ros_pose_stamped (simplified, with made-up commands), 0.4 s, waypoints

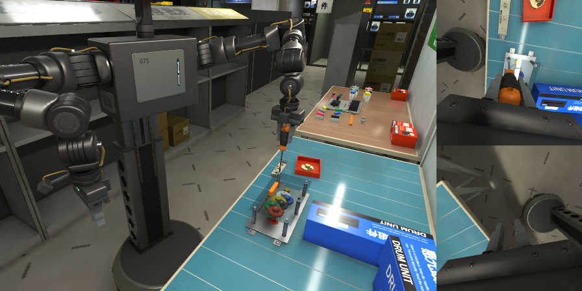R 391 -390 180, 0 0 -100, -100 0 0, 24. L 508 287 236, 0 1 -100, 98 19 0, 33. Base. Camera 979 -534 661, -64 63 -45, 70 72 2
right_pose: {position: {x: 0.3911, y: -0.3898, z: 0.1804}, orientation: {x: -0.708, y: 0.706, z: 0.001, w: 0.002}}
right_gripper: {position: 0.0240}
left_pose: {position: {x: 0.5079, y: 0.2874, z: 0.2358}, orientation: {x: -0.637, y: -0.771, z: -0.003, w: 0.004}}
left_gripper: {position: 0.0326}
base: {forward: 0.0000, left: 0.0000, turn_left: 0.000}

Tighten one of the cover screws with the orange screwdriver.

right_pose: {position: {x: 0.3909, y: -0.3898, z: 0.1803}, orientation: {x: -0.708, y: 0.706, z: 0.001, w: 0.002}}
left_pose: {position: {x: 0.5077, y: 0.2886, z: 0.2352}, orientation: {x: -0.206, y: -0.979, z: 0.001, w: 0.005}}
left_gripper: {position: 0.0013}
